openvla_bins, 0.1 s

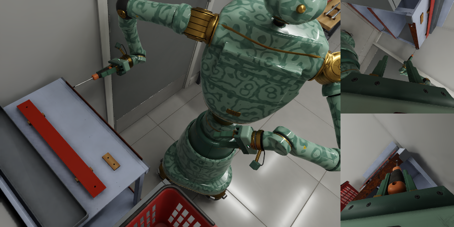R -313 -180 1214, -74 48 -47, -63 -27 73, 33. L 178 94 953, -82 4 57, -47 -60 -64, 50. Base. Camera 1838, 14 -57 -81

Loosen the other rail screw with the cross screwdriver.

128 128 128 161 107 150 0 128 128 128 128 128 128 117 128 128 128
